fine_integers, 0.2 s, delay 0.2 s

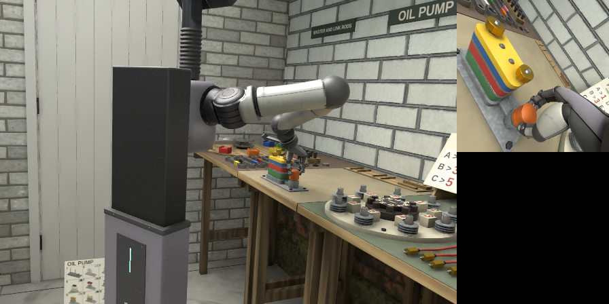R 429 -187 914, -1 0 -100, 95 -32 -1, 30, tips 13 19 104, 20 61 105, 5 60 105, -8 36 47. Base. Camera -843 -846 1203, 79 60 -16, 61 -79 6
42885,-18716,91405,-25466,-18241,85,2963,1254,1864,10424,2019,6128,10500,539,6046,10503,-839,3586,4721,0,0,0

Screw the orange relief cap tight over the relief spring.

42975,-18736,91444,-28751,-12685,-66,1471,1399,3393,10094,1898,5261,10415,514,5284,10294,-837,3547,4715,-3,-7,-1
